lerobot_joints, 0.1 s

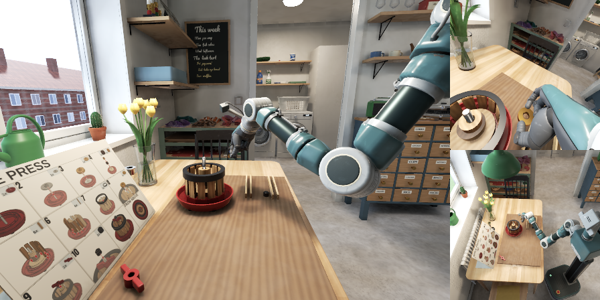R joints 28 8 67 99 -28 -75 33, 351 -640 916, 30 -7 -95, -24 -97 0, 18, tips 19 23 108, 17 66 109, 6 45 61, -10 43 55, -22 42 50. Torso joints 769. Base. Camera 595 99 1136, -28 -93 -24, -96 29 -1
{"j1.pos": 28.0, "j2.pos": 8.0, "j3.pos": 66.9, "j4.pos": 98.9, "j5.pos": -28.2, "j6.pos": -74.9, "j7.pos": 33.1, "grip.pos": 18, "thumb_x.pos": 18.7, "thumb_y.pos": 23.1, "thumb_z.pos": 108.2, "index_x.pos": 17.0, "index_y.pos": 66.0, "index_z.pos": 108.8, "middle_x.pos": 6.4, "middle_y.pos": 45.4, "middle_z.pos": 61.4, "ring_x.pos": -9.9, "ring_y.pos": 43.2, "ring_z.pos": 55.5, "little_x.pos": -22.0, "little_y.pos": 42.0, "little_z.pos": 50.3, "t1.pos": 769.2, "forward.pos": 0.0, "left.pos": 0.0, "turn_left.pos": 0.0}

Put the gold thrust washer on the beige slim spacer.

{"j1.pos": 33.1, "j2.pos": 8.5, "j3.pos": 62.2, "j4.pos": 94.1, "j5.pos": -34.0, "j6.pos": -74.7, "j7.pos": 37.3, "grip.pos": 3, "thumb_x.pos": 19.7, "thumb_y.pos": 46.1, "thumb_z.pos": 96.2, "index_x.pos": 23.0, "index_y.pos": 42.0, "index_z.pos": 93.8, "middle_x.pos": 6.3, "middle_y.pos": 45.6, "middle_z.pos": 62.4, "ring_x.pos": -10.0, "ring_y.pos": 43.4, "ring_z.pos": 55.4, "little_x.pos": -21.5, "little_y.pos": 41.6, "little_z.pos": 50.4, "t1.pos": 769.2, "forward.pos": 0.1, "left.pos": 0.0, "turn_left.pos": 0.0}
